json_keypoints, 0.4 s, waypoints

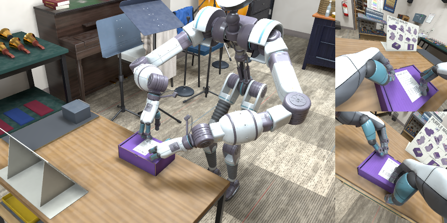R 761 -1 901, -19 -1 -98, 97 12 -19, 49, tips 22 22 153, 31 89 154, 6 94 154. L 870 116 900, -6 -73 -68, -100 9 -1, 0, tips 22 -52 152, 30 -68 154, 6 -63 153. Base. Camera 1725 937 1841, -64 -56 -52, -67 74 2
{"right": {"points": [783.5, 1.2, 1018.8, 727.3, -4.8, 907.4, 794.7, 3.6, 894.4], "thumb": [21.6, 21.8, 153.0], "index": [30.7, 88.9, 154.1], "middle": [5.5, 93.8, 153.7]}, "left": {"points": [877.3, 204.3, 981.2, 859.7, 117.2, 899.9, 879.7, 115.4, 900.0], "thumb": [22.1, -52.3, 152.4], "index": [30.3, -67.6, 154.2], "middle": [6.4, -62.6, 153.4]}, "base": [0.0, 0.0, 0.000]}

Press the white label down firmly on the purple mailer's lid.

{"right": {"points": [823.5, -7.2, 1008.7, 764.0, -13.9, 898.5, 835.1, -5.4, 883.8], "thumb": [21.3, 21.3, 152.9], "index": [29.2, 97.0, 154.8], "middle": [5.3, 95.0, 154.4]}, "left": {"points": [877.7, 203.8, 974.4, 859.3, 117.1, 892.9, 879.5, 115.2, 892.8], "thumb": [23.0, -55.1, 151.6], "index": [29.6, -65.6, 153.7], "middle": [5.3, -64.1, 154.1]}, "base": [0.0, -0.1, 0.000]}
